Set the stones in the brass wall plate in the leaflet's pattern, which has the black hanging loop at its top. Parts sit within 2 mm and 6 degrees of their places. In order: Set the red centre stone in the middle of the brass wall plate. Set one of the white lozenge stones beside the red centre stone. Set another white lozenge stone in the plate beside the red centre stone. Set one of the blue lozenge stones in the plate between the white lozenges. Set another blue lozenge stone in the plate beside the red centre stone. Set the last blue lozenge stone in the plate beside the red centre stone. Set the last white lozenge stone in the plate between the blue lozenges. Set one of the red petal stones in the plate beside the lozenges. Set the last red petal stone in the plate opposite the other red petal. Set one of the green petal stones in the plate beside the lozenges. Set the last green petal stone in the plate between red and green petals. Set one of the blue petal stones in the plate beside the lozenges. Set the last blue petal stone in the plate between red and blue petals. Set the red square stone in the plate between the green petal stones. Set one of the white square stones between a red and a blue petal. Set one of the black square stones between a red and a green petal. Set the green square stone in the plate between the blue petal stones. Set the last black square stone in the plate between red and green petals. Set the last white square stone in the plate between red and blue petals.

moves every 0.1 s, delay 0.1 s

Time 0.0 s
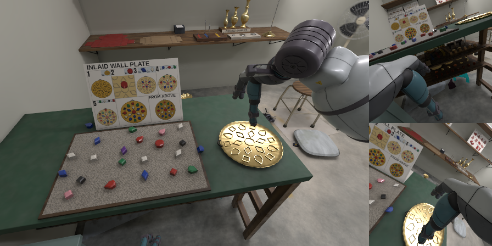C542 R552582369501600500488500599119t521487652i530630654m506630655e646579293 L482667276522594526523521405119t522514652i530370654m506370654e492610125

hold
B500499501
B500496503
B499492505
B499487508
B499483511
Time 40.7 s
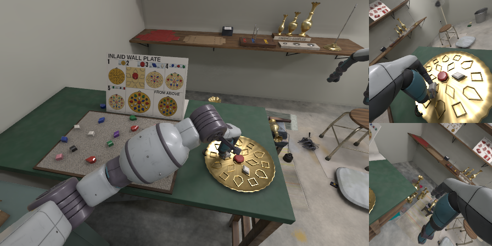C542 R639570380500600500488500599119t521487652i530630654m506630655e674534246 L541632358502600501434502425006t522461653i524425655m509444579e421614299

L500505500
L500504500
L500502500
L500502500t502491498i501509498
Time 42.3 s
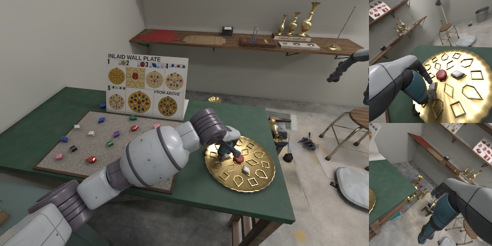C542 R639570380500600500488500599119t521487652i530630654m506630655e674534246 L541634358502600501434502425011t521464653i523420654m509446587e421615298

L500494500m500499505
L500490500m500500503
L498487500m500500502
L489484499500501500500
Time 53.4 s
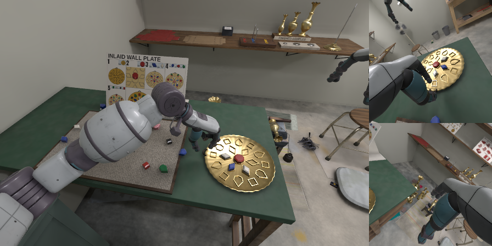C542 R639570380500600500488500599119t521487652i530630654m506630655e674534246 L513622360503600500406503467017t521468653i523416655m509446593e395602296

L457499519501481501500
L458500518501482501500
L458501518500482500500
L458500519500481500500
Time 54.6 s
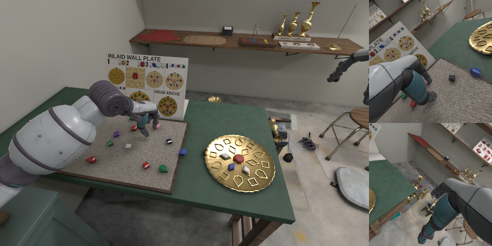C542 R639570380500600500488500599119t521487652i530630654m506630655e674534246 L458622383502600502462503407017t521468653i523416655m509446593e372599278

L457500519501482501500
L458501518501482500500e492495495
L458500518500481500500
L458499519500481501500
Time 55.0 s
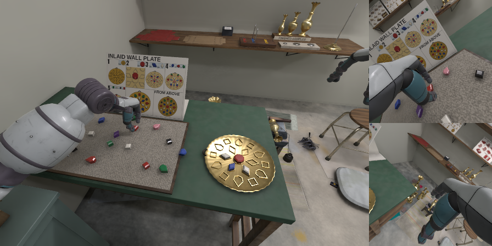C542 R639570380500600500488500599119t521487652i530630654m506630655e674534246 L442622390501600503485503401017t521468653i523416655m509446593e369598275

L459500519501481501500
L459500519501481501500
L458500518500481501500
L458500518500481501500
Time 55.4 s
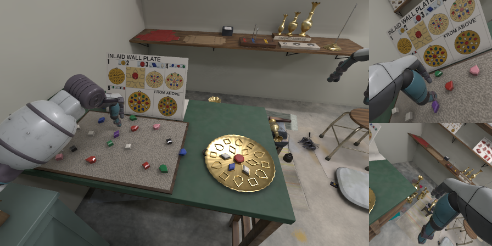C542 R639570380500600500488500599119t521487652i530630654m506630655e674534246 L424622398500600503514503401017t521468653i523416655m509446593e369597275

L459502519500481501500e502495506
L460504519501482501500
L464508517501483501500
L469513513500486501500
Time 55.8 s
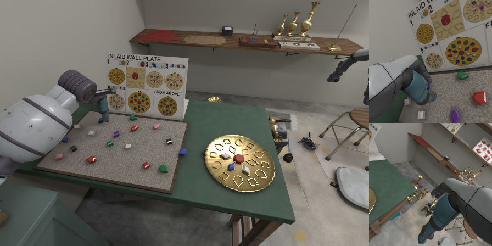C542 R639570380500600500488500599119t521487652i530630654m506630655e674534246 L404624406499600503543503410017t521468653i523416655m509446593e370596278

L478512510500490501500
L485510507500493501500
L493507504
L497503501501498501500
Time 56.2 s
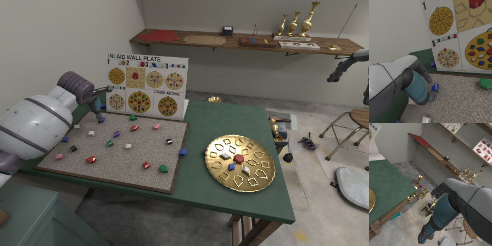C542 R639570380500600500488500599119t521487652i530630654m506630655e674534246 L397627409498600502552503415017t521468653i523416655m509446593e372597279

L500501500
L500501500500500500500
hold
hold
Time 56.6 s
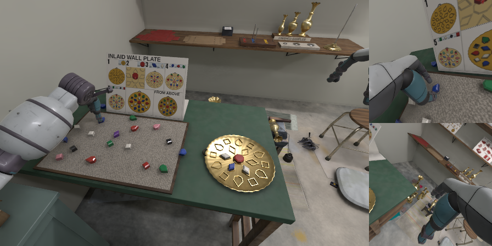C542 R639570380500600500488500599119t521487652i530630654m506630655e674534246 L397628410498600503553504415017t521468653i523416655m509446593e372597279

hold
L501503501
L501506501500501500500
L501510501
L500512501500501501500
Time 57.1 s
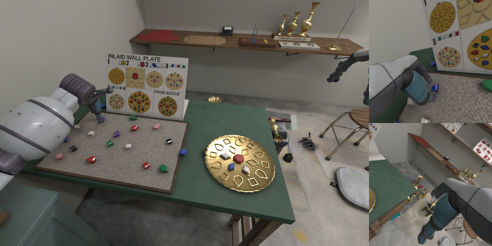C542 R639570380500600500488500599119t521487652i530630654m506630655e674534246 L397630410498600503552504415017t521468653i523416655m509446593e372598279

L500510501
L500506500t500497500i500502500
L500503500t500494500i500505500
Lt500494500
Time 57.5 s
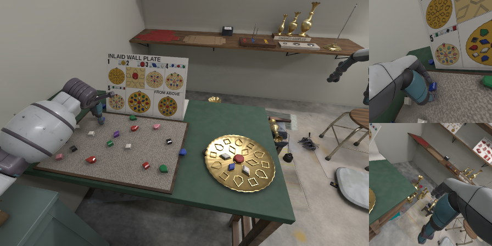C542 R639570380500600500488500599119t521487652i530630654m506630655e674534246 L397633410497600503552504414015t521467653i523417655m509446593e373599279

Lt500495500i500505500
Lt500495500i501505500
Lt500495500i501505500
Lt500499500i500501500
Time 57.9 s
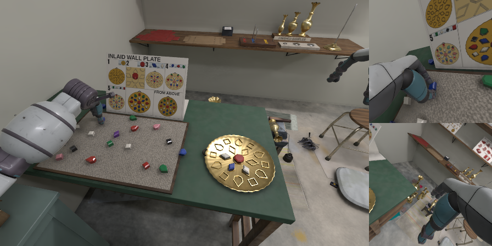C542 R639570380500600500488500599119t521487652i530630654m506630655e674534246 L397633410497600503552504414007t521462654i524423655m509446593e373599279

L500498500t501495498i501505498m500500499
L500494500t501491497i501509497m500500496e497495502
L500488500t501488496i502512496
L500484500m500500496
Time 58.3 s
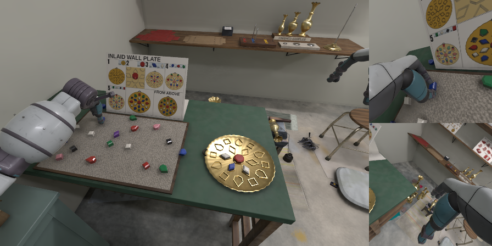C542 R639570380500600500488500599119t521487652i530630654m506630655e674534246 L397631410497600503552504414006t521460653i524424655m509446590e372597279

L500489500m500500496
Lm500500496
Lm500500496
hold
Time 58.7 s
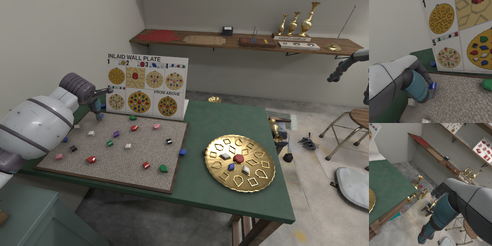C542 R639570380500600500488500599119t521487652i530630654m506630655e674534246 L397628410497600503552504414005t521460653i524424654m509446585e372597280

L502499500m500500496
L510495496500502500500
L520491493500505500500t502489497m500500496
L532493488500507500500
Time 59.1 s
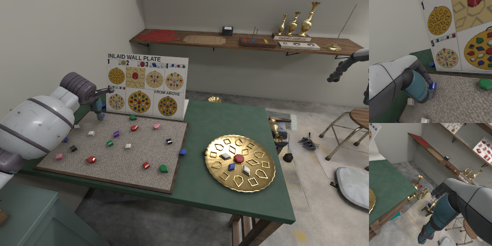C542 R639570380500600500488500599119t521487652i530630654m506630655e674534246 L403626408497600503548504412005t521460653i524424654m509445581e372597279

L542498485499509499500m500499498
L549501483499511499500e504505499
L551500483500511500500e504505500
L551500482500511500500e506506502
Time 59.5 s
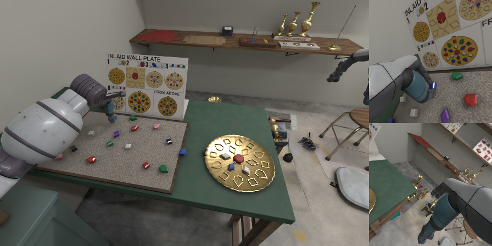C542 R639570380500600500488500599119t521487652i530630654m506630655e674534246 L421625402498600504536504407006t521460653i524424654m509445579e373599279

L552501481499511499500e509508503
L552499482499512499500e511507505
L552500482499512500500e512507506
L551501482499511500500e513508507
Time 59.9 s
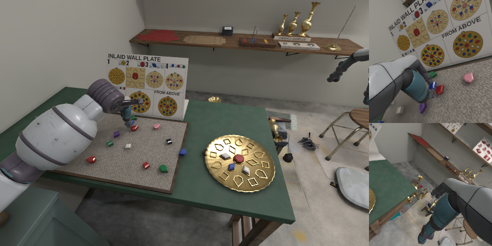C542 R639570380500600500488500599119t521487652i530630654m506630655e674534246 L443626394498600503519504402006t521460653i524424654m509445579e377603281

L552500482500511499500e514507508
L552500482500511499500
L552500482499511499500
L551501482499511499500
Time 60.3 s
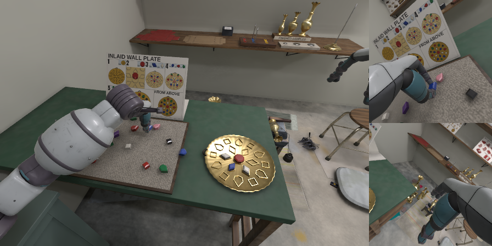C542 R639570380500600500488500599119t521487652i530630654m506630655e674534246 L468625386500600503501503400006t521460653i524424654m509445579e384606284

L552500482500512500500e519505511
L551500482500512500500e519504512
L551499482499511499500e522505512
L551501481499511499500e524506512
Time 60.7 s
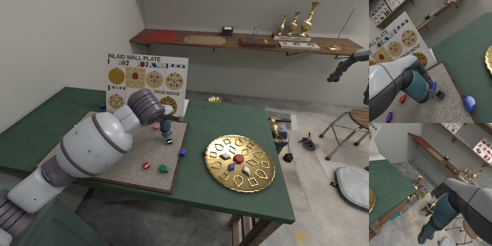C542 R639570380500600500488500599119t521487652i530630654m506630655e674534246 L487626379500600503486503401006t521460653i524424654m509445579e393608289

L552500482500511500500e525505512
L552500482500511500500e526505513
L552500482500511499500e527504513
L552500481499512499500
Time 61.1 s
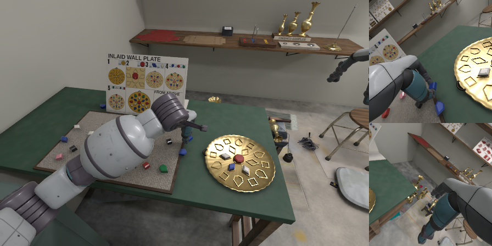C542 R639570380500600500488500599119t521487652i530630654m506630655e674534246 L509626372501600503471503404006t521460653i524424654m509445579e404610295

L551499482499512499500
L551500482500511500500
L551500482500511500500
L552500482500511499500e532500511
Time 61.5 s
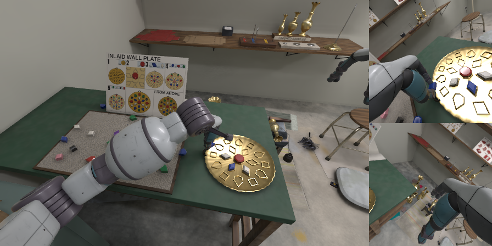C542 R639570380500600500488500599119t521487652i530630654m506630655e674534246 L531626364501600502455502411006t521460653i524424654m509445579e418612300

L551500482500511499500e532499511
L551500481500511499500e534499510
L550501482500511499500e535500508
L545504484500510499500e531500505
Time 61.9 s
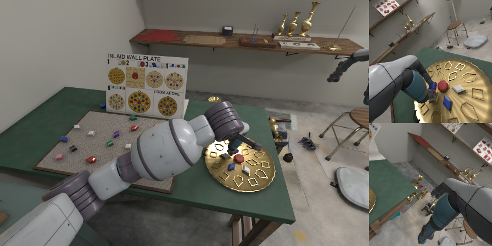C542 R639570380500600500488500599119t521487652i530630654m506630655e674534246 L555626356502600502439503420006t521460653i524424654m509445579e432611305

L538509487500509500500
L528510490500506500500
L518509493500504499500
L509506496
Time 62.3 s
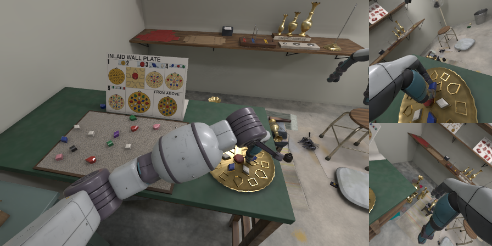C542 R639570380500600500488500599119t521487652i530630654m506630655e674534246 L566630352502600502433502426006t521460653i524424654m509445579e441612306

L504503499500501499500
hold
hold
hold
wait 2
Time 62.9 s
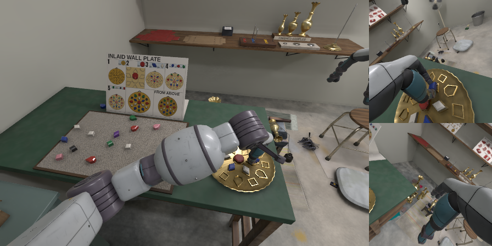C542 R639570380500600500488500599119t521487652i530630654m506630655e674534246 L567631352502600502433503426006t521460653i524424654m509445579e442613305

L500502500
L500504501499500500500
L499505501
L500505501
L500505500t503489497m500500499
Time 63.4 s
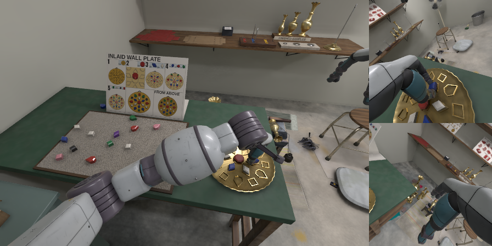C542 R639570380500600500488500599119t521487652i530630654m506630655e674534246 L567632352502600501433502426006t521460653i524424654m509445579e442613305

L500504500
hold
L500502500t502492498i501508498
Lt500497499i500503499
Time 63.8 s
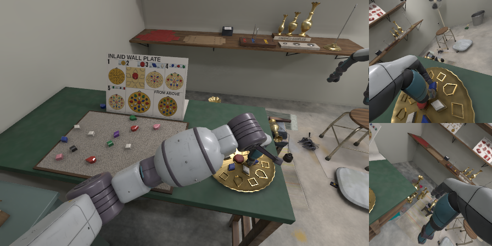C542 R639570380500600500488500599119t521487652i530630654m506630655e674534246 L567634352503600501433502426006t522460653i524424654m509445578e442614304

L500502500t500501500i500499500
hold
Lt500501500
Lt500501500i500499500
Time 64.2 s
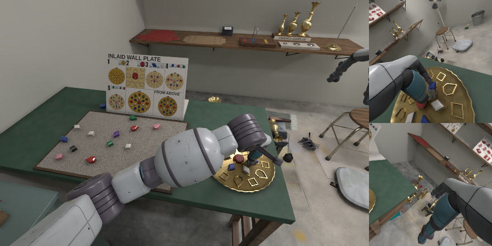C542 R639570380500600500488500599119t521487652i530630654m506630655e674534246 L567634352502600501433502426008t522462653i524422655m509445578e442614304

Lt500501500
Lt500501500
hold
hold
